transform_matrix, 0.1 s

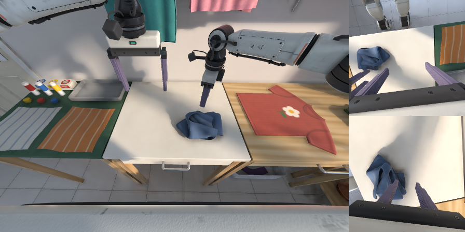R 557 -145 896, 0 0 -100, 92 -39 0, 61. L 491 104 1023, 0 0 -100, 0 100 0, 128. Base. Head 0 52. Camera 145 0 1288, 62 0 -78, 0 -100 0
right matrix: 0.389 0.921 0.001 0.557 0.921 -0.389 -0.005 -0.145 -0.004 0.003 -1.000 0.896; gripper: 0.061
left matrix: -1.000 -0.001 0.001 0.491 -0.001 1.000 0.000 0.104 -0.001 0.000 -1.000 1.023; gripper: 0.128
base: 0.000 0.000 0.000
head: 0.000 0.902

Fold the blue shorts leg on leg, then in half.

right matrix: 0.529 0.849 0.001 0.554 0.849 -0.529 -0.001 -0.141 0.000 0.001 -1.000 0.894; gripper: 0.057
